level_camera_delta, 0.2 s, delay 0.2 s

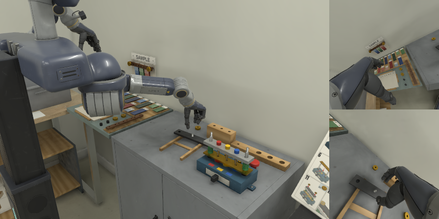R 116 563 1123, 0 100 0, 66 0 76, 51, tips 15 13 124, 24 80 126, 7 80 125, -10 40 66, -21 39 60. L -351 252 1257, 0 100 -1, -54 0 -84, 96, tips 15 12 123, 21 -106 124, 4 -106 125, -13 -107 122, -28 -104 102. Base. Camera 1555, -1 40 92, 100 2 0

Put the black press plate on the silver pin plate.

R500527500500500500499t500500500i500500500r500500500l500500500 L500500500 B500500500
